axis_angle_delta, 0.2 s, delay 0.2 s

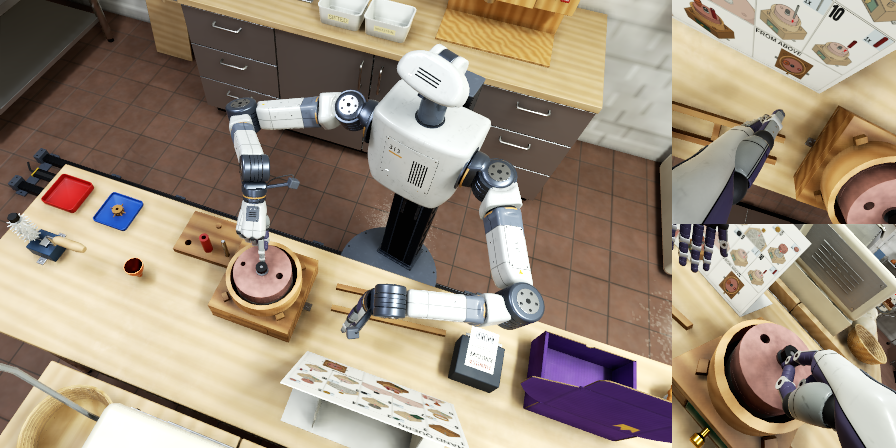R 508 -236 1021, 0 0 -100, 87 49 0, 0, tips 32 78 94, 27 105 123, 6 40 64, -10 38 59, -22 37 55. L 533 34 1038, -16 -89 -42, -8 -41 91, 29, tips 56 -104 74, 27 -144 97, 5 -153 102, -18 -145 97, -39 -123 85. Base. Camera 937 243 2134, -46 -26 -85, -55 83 4

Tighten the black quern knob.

right position: 0.9 2.3 0.0; rotation: -0.12 0.34 0.93 0.3; thumb: 0.1 0.1 0.0; index: 0.1 0.1 -0.1; middle: 0.0 0.0 0.0; ring: 0.0 0.0 0.0; little: 0.0 0.0 0.0
left position: 0.0 0.0 0.0; gripper: 2.9; thumb: 0.1 0.1 0.1; index: 0.0 0.0 0.0; ring: 0.0 0.0 0.1; little: 0.0 0.0 0.0
base: 0.0 0.0 0.0
